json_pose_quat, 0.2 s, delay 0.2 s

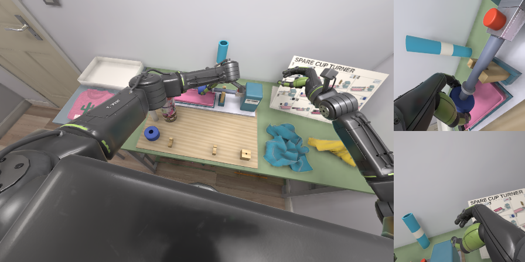R 616 -211 991, 44 71 -55, 89 -41 19, 29, tips 15 25 125, 24 68 126, 6 69 125, -10 41 66, -21 39 59. L 611 112 865, -13 57 -81, -99 -7 11, 60, tips 16 -9 125, 24 -84 125, 7 -85 125, -10 -42 56, -22 -41 51. Base. Head 14 62. Camera 87 14 1400, 46 12 -88, 25 -97 0
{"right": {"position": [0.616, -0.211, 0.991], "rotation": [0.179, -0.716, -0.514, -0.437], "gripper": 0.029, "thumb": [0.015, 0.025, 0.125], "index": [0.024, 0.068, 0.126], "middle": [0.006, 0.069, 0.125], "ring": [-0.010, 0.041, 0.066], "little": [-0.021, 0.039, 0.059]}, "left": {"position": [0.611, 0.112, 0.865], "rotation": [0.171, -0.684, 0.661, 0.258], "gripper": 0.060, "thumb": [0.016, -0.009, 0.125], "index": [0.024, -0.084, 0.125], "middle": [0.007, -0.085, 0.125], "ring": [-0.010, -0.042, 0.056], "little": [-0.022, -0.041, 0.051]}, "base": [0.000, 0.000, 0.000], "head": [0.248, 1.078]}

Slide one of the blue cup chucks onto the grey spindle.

{"right": {"little": [-0.021, 0.039, 0.060]}, "left": {"position": [0.613, 0.080, 0.866], "rotation": [0.171, -0.684, 0.661, 0.257], "gripper": 0.045, "thumb": [0.017, -0.036, 0.120], "index": [0.022, -0.070, 0.124], "middle": [0.006, -0.071, 0.123], "ring": [-0.011, -0.041, 0.057], "little": [-0.021, -0.041, 0.052]}, "head": [0.248, 1.076]}
